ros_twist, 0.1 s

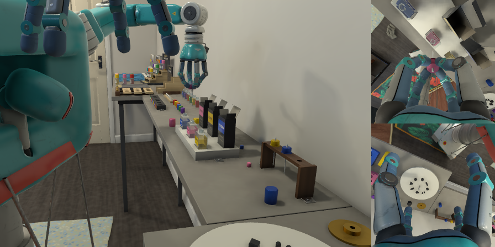R 294 -140 324, 0 0 -100, 0 100 0, 126, tips 0 -73 123, 72 0 123, 0 72 123, -72 0 123. L 305 525 203, -1 -1 -100, 91 42 -1, 15, tips 0 14 122, 14 0 122, 0 -15 123, -15 0 123. Base. Camera 424 -423 321, -14 96 -25, 99 15 1

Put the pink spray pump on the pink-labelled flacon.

right_twist: {linear: {x: 0.000, y: 0.000, z: 0.000}, angular: {x: 0.00, y: 0.00, z: 0.00}}
right_gripper: {position: 0.126}
right_thumb: {thumb_x: 0.000, thumb_y: 0.000, thumb_z: 0.000}
right_index: {index_x: 0.000, index_y: 0.000, index_z: 0.000}
right_middle: {middle_x: 0.000, middle_y: 0.000, middle_z: 0.000}
right_ring: {ring_x: 0.000, ring_y: 0.000, ring_z: 0.000}
left_twist: {linear: {x: 0.001, y: 0.005, z: -0.119}, angular: {x: -0.03, y: -0.03, z: 0.55}}
left_gripper: {position: 0.000}
left_thumb: {thumb_x: 0.000, thumb_y: 0.000, thumb_z: 0.000}
left_index: {index_x: 0.000, index_y: 0.000, index_z: 0.000}
left_middle: {middle_x: 0.000, middle_y: 0.000, middle_z: 0.000}
left_ring: {ring_x: 0.000, ring_y: 0.000, ring_z: 0.000}
cmd_vel: {linear: {x: 0.000, y: 0.000}, angular: {z: 0.00}}
